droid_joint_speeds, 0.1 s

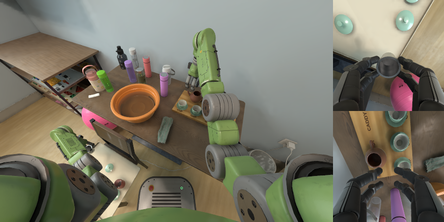R joints -4 42 63 10 115 153 -23, 639 -160 924, 0 0 -100, -78 62 0, 25, tips 18 -21 147, 18 21 147, -18 21 147, -18 -21 147. L joints 53 8 38 39 147 104 2, 370 575 563, 0 0 -100, 5 100 0, 39, tips 19 28 146, 18 -27 146, -18 -27 146, -18 28 146. Torso joints 542. Base. Head 0 53. Camera 108 2 1380, 60 0 -80, 0 -100 0

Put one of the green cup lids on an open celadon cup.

[-0.01, -0.02, 0.04, -0.01, -0.02, 0.01, 0.00, 0.80, 0.000, 0.000, 0.000, 0.000, 0.000, 0.000, 0.000, 0.000, 0.000, 0.000, 0.000, 0.000, 0.01, 0.01, -0.01, -0.01, 0.01, -0.01, -0.01, 0.81, 0.000, 0.000, 0.000, 0.000, 0.000, 0.000, 0.000, 0.000, 0.000, 0.000, 0.000, 0.000, 0.000, -0.015, 0.011, 0.02, 0.00, 0.00]
